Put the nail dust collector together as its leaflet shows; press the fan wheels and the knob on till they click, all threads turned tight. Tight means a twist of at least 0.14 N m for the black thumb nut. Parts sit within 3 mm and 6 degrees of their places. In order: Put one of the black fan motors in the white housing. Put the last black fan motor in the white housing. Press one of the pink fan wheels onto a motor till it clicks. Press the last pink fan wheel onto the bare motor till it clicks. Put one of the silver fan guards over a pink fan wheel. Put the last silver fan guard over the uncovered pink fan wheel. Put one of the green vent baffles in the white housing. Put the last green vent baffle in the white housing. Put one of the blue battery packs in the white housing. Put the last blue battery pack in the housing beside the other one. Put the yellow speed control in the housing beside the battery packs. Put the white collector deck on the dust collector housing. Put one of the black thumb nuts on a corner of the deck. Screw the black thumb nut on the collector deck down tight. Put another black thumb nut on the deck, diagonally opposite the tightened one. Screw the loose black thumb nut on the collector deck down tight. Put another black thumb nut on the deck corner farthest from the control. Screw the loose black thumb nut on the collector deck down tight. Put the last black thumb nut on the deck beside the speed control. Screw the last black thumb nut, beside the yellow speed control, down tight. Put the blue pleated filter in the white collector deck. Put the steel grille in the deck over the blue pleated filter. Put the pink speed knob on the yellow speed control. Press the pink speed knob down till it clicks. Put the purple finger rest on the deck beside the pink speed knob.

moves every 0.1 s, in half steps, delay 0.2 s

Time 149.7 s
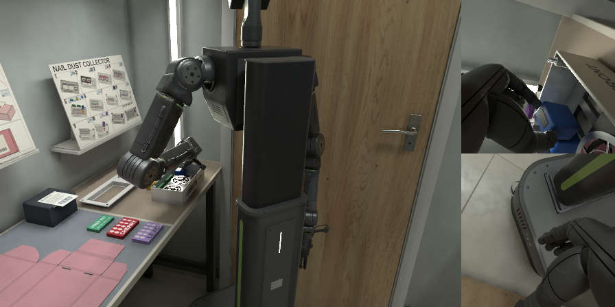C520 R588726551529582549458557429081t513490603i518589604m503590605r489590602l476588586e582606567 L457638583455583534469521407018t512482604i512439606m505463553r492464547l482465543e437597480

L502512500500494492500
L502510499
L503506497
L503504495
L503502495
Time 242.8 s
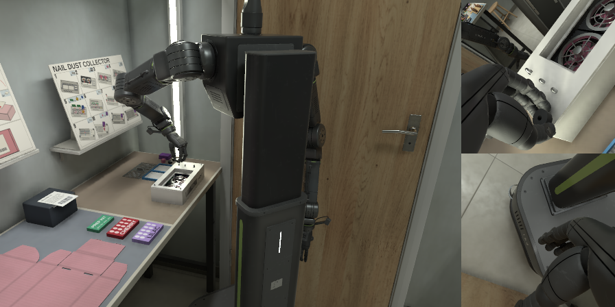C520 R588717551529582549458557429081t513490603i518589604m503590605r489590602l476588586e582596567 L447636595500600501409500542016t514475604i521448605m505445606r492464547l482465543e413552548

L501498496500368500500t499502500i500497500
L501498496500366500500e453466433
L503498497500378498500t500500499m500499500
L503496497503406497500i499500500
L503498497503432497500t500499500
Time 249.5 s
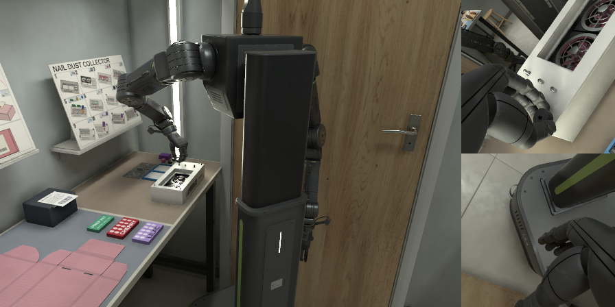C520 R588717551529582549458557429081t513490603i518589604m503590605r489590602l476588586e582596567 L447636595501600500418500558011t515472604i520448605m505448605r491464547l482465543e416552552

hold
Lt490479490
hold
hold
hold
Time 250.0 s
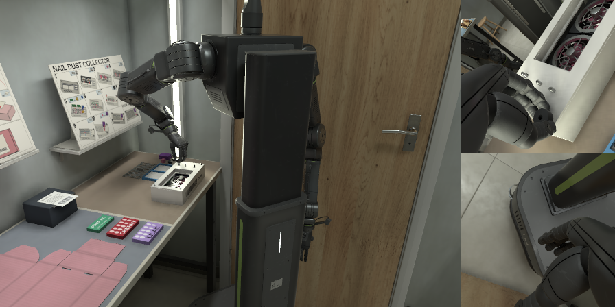C520 R588717551529582549458557429081t513490603i518589604m503590605r489590602l476588586e582596567 L447636595501600500420500560011t515472604i520448605m505448605r491464547l482465543e416551553

L499496498
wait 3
L500496498
hold
hold
Lt495489496i499506498m500506498
Lt501500500i500499500m500501500
Lt500501500m500499500
Lt499502500i500498500m500498500
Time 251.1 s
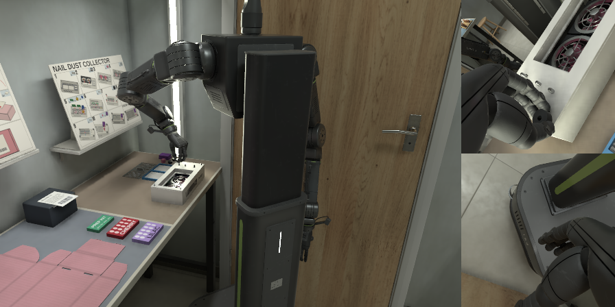C520 R588717551529582549458557429081t513490603i518589604m503590605r489590602l476588586e582596567 L447636595501600500420500560013t514472604i520448605m505447605r491464547l482465543e416551552

Lt498502500i500498500m500498500
Lt499502500i500498500m500498500
Lt499506500i500495500m500495500r500500501l500501503
Lt499505500m500496500r500502505
Lm500498500r500501504l501502505
Ll500501503
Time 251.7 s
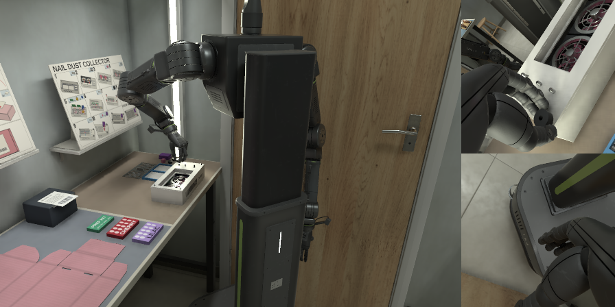C520 R588717551529582549458557429081t513490603i518589604m503590605r489590602l476588586e582596567 L447636595501600500421500561025t514479604i520442605m505441605r491465549l481466545e416551552

Lt499501500r500500502l500500502
Ll500500501
Lr500500502l501500501
Ll501500501
Lr500500502l500500501
Ll500500501
hold
hold
Lr500501501
L500500498
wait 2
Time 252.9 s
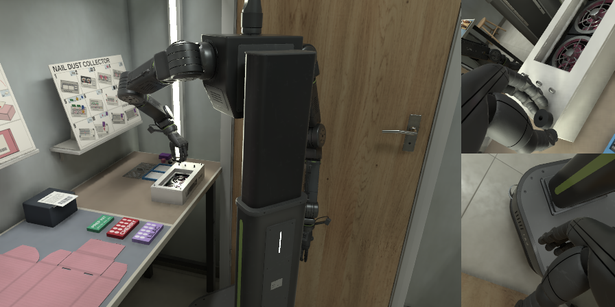C520 R588717551529582549458557429081t513490603i518589604m503590605r489590602l476588586e582596567 L447636595501600500421500561027t513480604i520441605m505441605r491466556l482467549e416551552

hold
Le501512494
Le501520488
L500492500500496502500
L500478502500488502500
L498470508500476500500
L495472513500464500500
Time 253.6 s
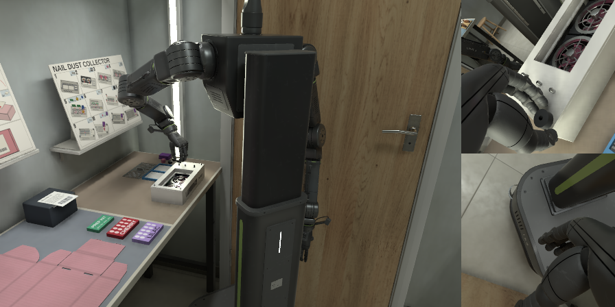C520 R588717551529582549458557429081t513490603i518589604m503590605r489590602l476588586e582596567 L447635595500600500419500559027t513480604i520441605m505441605r491466556l482467549e415553551

L493480519500456500500
L494486523500454500500
L494494525500452500500
L493498527502452500500
L491504527502452500500
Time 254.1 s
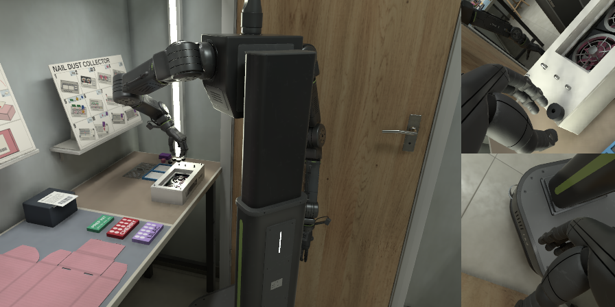C520 R588717551529582549458557429081t513490603i518589604m503590605r489590602l476588586e582596567 L446631600500600499406500533027t513480604i520441605m505441605r491466556l482467549e412552547

L491506527502452500500
L491506527502452499500
L494508525500450498500
L494508525500450500500e494502490
L493508527500450500500e494498490
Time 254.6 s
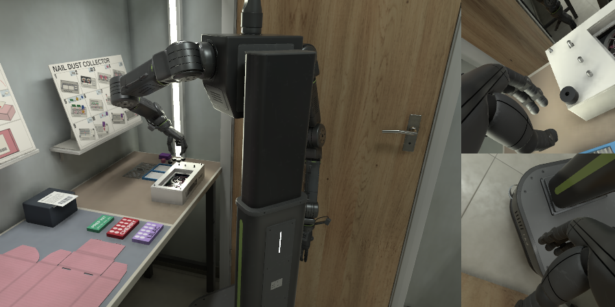C520 R588717551529582549458557429081t513490603i518589604m503590605r489590602l476588586e582596567 L444632606500600500400500499027t513480604i520441605m505441605r491466556l482467549e411554544

L491508527502452500500
L491508527502452500500
L494508525502452500500
L494508525502452500500
L494508525502452500500
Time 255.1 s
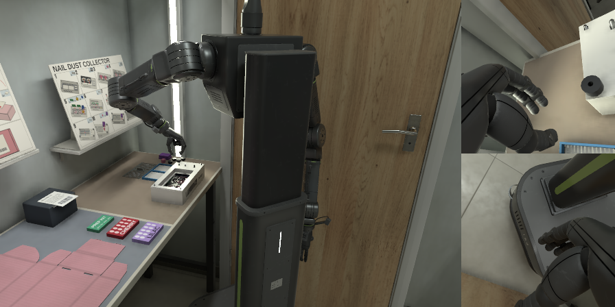C520 R588717551529582549458557429081t513490603i518589604m503590605r489590602l476588586e582596567 L442634611500600499407500464027t513480604i520441605m505441605r491466556l482467549e410554542

L491508527502452500500
L491508527500452500500e499490506
L493508527500452500500
L493508527500452500500
L494508525502450500500
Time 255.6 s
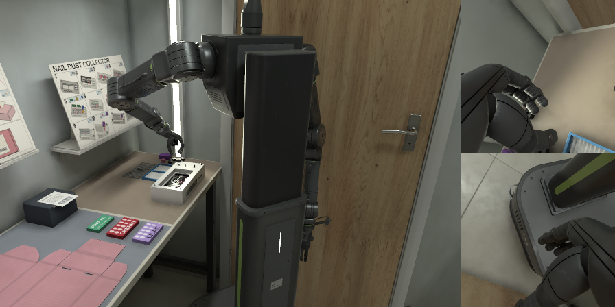C520 R587717551529582549458557429081t513490603i518589604m503590605r489590602l476588586e582596567 L440636617500600499425499434027t513480604i520441605m505441605r491466556l482467549e410553543

L494508525502450500500
L494508525502452500500
L493508527500452500500e516466541
L493508527500452500500e516478533
L493508527500452500500e515506516
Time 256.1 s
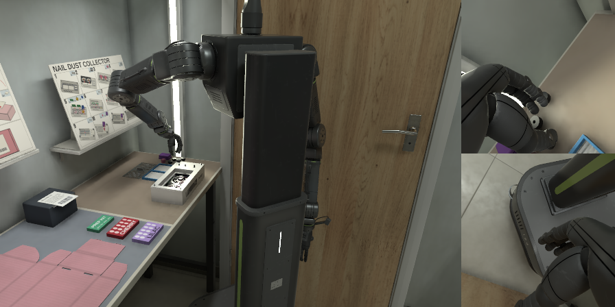C520 R588717551529582549458557429081t513490603i518589604m503590605r489590602l476588586e582596567 L439638623500600499452499412027t513480604i520441605m505441605r491466556l482467549e411548548

L496508526500452500500
L491508527502450500500
L489508528502448500500
L487508528502448500500
L489508528501448502500
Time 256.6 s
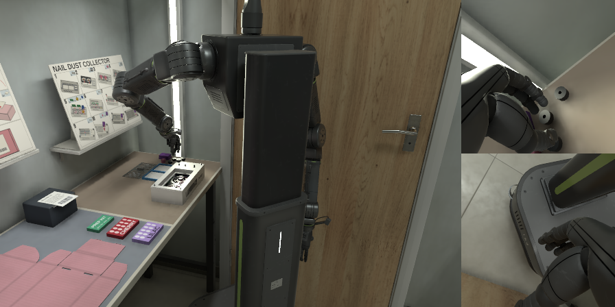C520 R588717551529582549458557429081t513490603i518589604m503590605r489590602l476588586e582596567 L437640629501600499485499401027t513480604i520441605m505441605r491466556l482467549e414553548

L491508527501450502500
L491508527501450502500
L493506519502460500500
L495504511
L497502503500488500500
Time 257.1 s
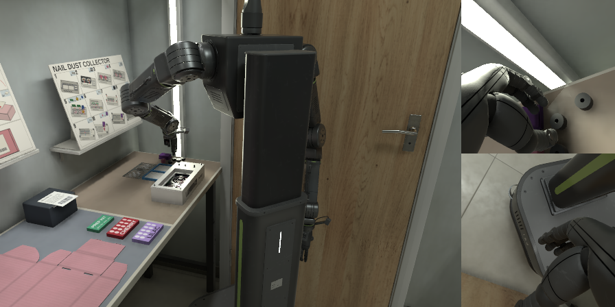C520 R588717551529582549458557429081t513490603i518589604m503590605r489590602l476588586e582596567 L435642635500600500519500402027t513480604i520441605m505441605r491466556l482467549e420561549

L500500500
hold
hold
L500514498
L500528498
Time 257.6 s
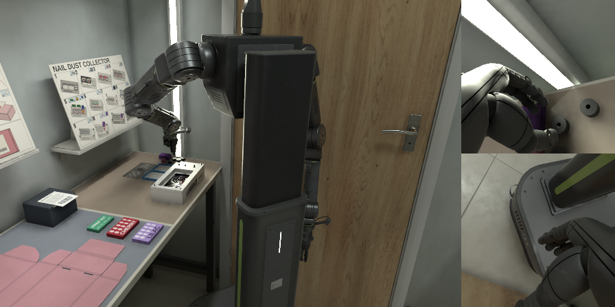C520 R588717551529582549458557429081t513490603i518589604m503590605r489590602l476588586e582596567 L435642635500600500524500403027t513480604i520441605m505441605r491466556l482467549e421562549

L501538496
L500538498e524514510
L500532498
L500526498
L501516496
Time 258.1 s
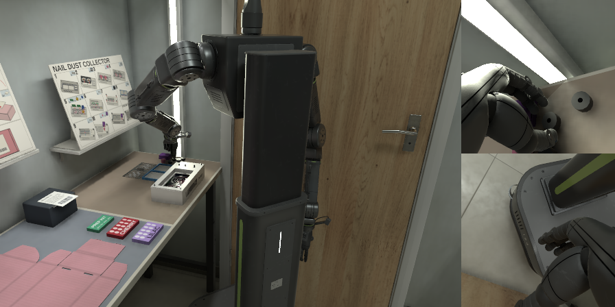C520 R588717551529582549458557429081t513490603i518589604m503590605r489590602l476588586e582596567 L435649635500600499524499403027t513480604i520441605m505441605r491466556l482467549e425565551

hold
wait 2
Lt500498500i500503500m500503500l501501501
Lt500496500i500506500m500505500
Lm500505500
Lt500496500i500506500m500505500
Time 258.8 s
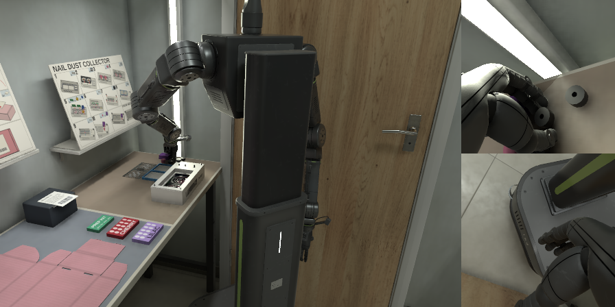C520 R588717551529582549458557429081t513490603i518589604m503590605r489590602l476588586e582596567 L435651635500600499524499403025t513480604i520442606m505442605r491467556l482467550e426566551

Lt500497501i500506500m500505500
Lt500497501i500506500m500505500
Lt500501500i499501500m500505500
Lt500498499i499502499m500501499
Lt501491498i499505499m500502499r500500499l500500499
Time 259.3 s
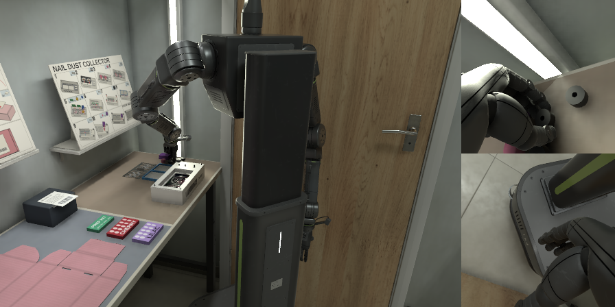C520 R588717551529582549458557429081t513490603i518589604m503590605r489590602l476588586e582596567 L435651635500600500524500403015t512477605i521449606m505449606r491467556l482468550e426566551

Lt501486497i499507498m500503498r500500497l500500498
Lt501489498m500503499
Ll501500498
Lr500500498l501500498
Lm500504498r500500498
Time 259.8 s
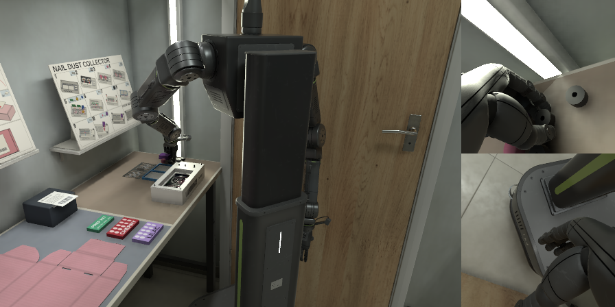C520 R588717551529582549458557429081t513490603i518589604m503590605r489590602l476588586e582596567 L435651635500600500524499403013t512476605i520449606m505450605r491467553l482468548e426566551

Lr500500498l500500498
Lt502489497r500500498l500500498
Lr500500498
L500488498r500499498l500499498
L500468498i499507498r500499498
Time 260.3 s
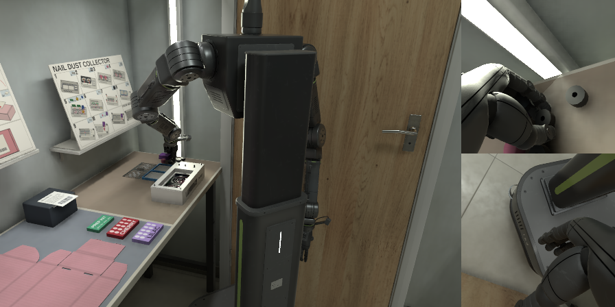C520 R588717551529582549458557429081t513490603i518589604m503590605r489590602l476588586e582596567 L435651635500600500524499403013t512476605i520449606m505450605r492467551l482467546e426566551

L500438498t501489497
L501412494500502500500r500499499l500499499
L505396479t501488496i498508497r500499499e436446474
L509392457500504500500m500504498
L515408425500504500500r500499499l500499499
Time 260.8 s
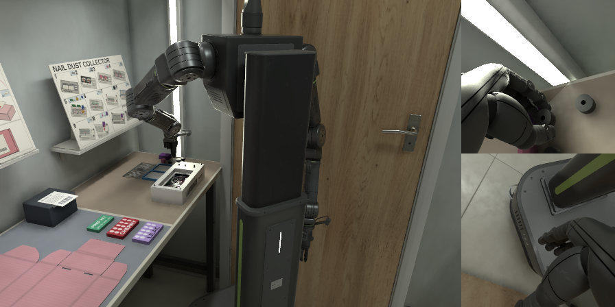C520 R588717551529582549458557429081t513490603i518589604m503590605r489590602l476588586e582596567 L435641635500600500524500403013t512475605i521449606m505450605r492466548l482466544e418561548

L521436400499506498500t502488497
L526464381
L528486371499506498500e455492415
L529498367e462496412
L532504366498506500500e470498414
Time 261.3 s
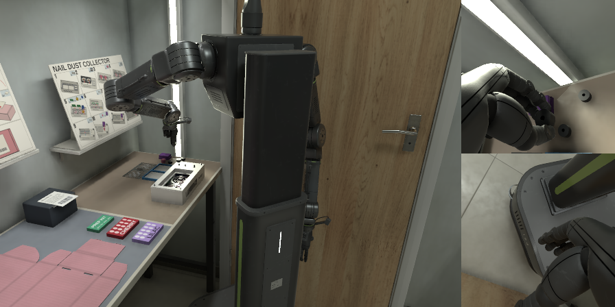C520 R588717551529582549458557429081t513490603i518589604m503590605r489590602l476588586e582596567 L439626618500600500521500402013t512476605i520450606m505450605r492465547l482465543e406555533

L532508366e475502411
L532508366499504498500e481500411
L530506365499504498500
L530506365497506497500
L530506365
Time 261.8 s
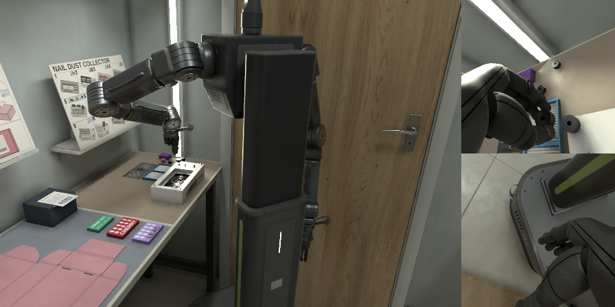C520 R588717551529582549458557429081t513490603i518589604m503590605r489590602l476588586e582596567 L445627591500600500518500402013t512476605i520450606m505450605r492465547l482465543e400555514

L532508366498506500500
L532508366
L531506368498504500500e499482415
L531506370499504498500e502478420
L530506373499504498500t503487497r500499500e503474424
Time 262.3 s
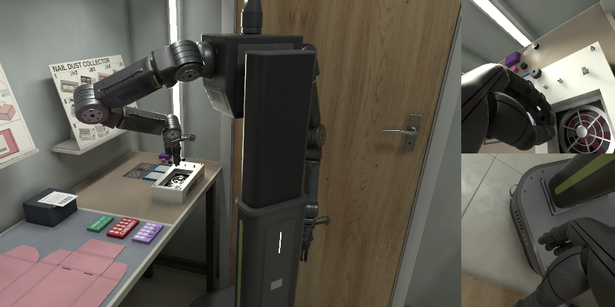C520 R587717551529582549458557429081t513490603i518589604m503590605r489590602l476588586e582596567 L451628563500600499514499401013t512476605i520450606m505450605r492465547l482465543e400553495

L527506383499504498500
L524504397498504500500
L519504416498504500500
L514502435
L509502455
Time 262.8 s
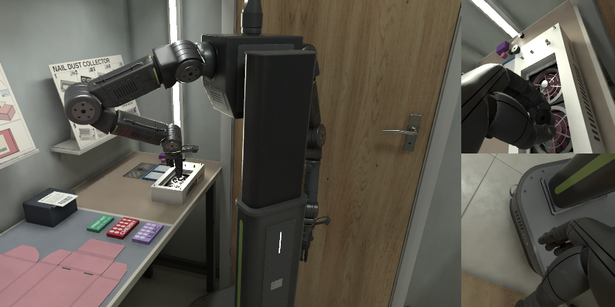C520 R588717551529582549458557429081t513490603i518589604m503590605r489590602l476588586e582596567 L457629539501600499512499401013t513475605i520449606m505450605r492464547l482465543e401549481

hold
hold
hold
hold
hold
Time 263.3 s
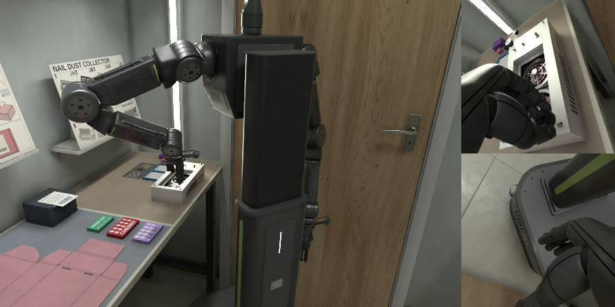C520 R588717551529582549458557429081t513490603i518589604m503590605r489590602l476588586e582596567 L458630531502600498511498401013t513475605i520449606m505450605r492464547l482465543e402547478

hold
L502500500
L501500502
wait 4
L500504500501500496500
L500508500500500494500
L498512500500500494500
